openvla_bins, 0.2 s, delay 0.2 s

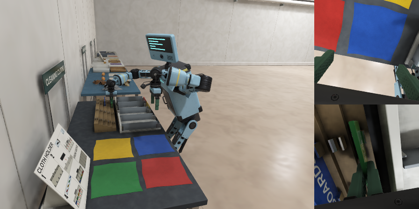R -475 -20 2009, -4 94 34, 97 -5 25, 5. L -16 2 1255, -4 94 34, -24 -34 91, 110. Base. Camera 743, 4 -94 -34

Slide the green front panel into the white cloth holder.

129 114 123 128 128 128 0 128 128 128 128 128 128 255 128 128 128
